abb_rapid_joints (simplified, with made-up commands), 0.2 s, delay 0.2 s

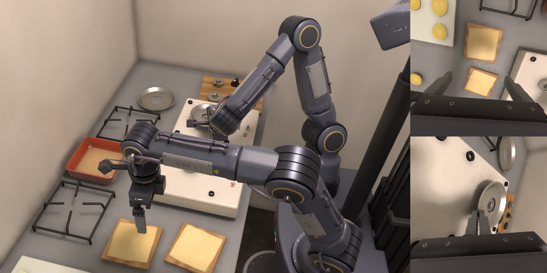R joints -23 25 5 115 -65 80 42, 419 -224 102, 23 -67 -71, 25 -66 70, 4. L joints -17 29 -9 69 -16 86 11, 526 203 190, 0 0 -100, 0 -100 0, 110. Torso joints 452. Base. Camera 331 791 1008, 8 -72 -68, -99 -14 3
T_ROB_R: MoveAbsJ [-23.0,25.1,5.5,114.6,-64.8,80.0,42.2], v10, fine, tool0;
T_ROB_R: g_MoveTo 3.6;
T_ROB_L: MoveAbsJ [-16.6,29.0,-8.6,68.7,-15.7,85.9,10.5], v10, fine, tool0;
T_ROB_L: g_MoveTo 110.0;
Set_torso [451.7];
Set_base [0.0,0.0,0.0];

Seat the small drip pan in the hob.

T_ROB_R: MoveAbsJ [-21.1,27.1,6.9,115.8,-66.5,78.8,45.2], v50, fine, tool0;
T_ROB_R: g_MoveTo 0.0;
Set_base [-0.2,0.0,0.0];
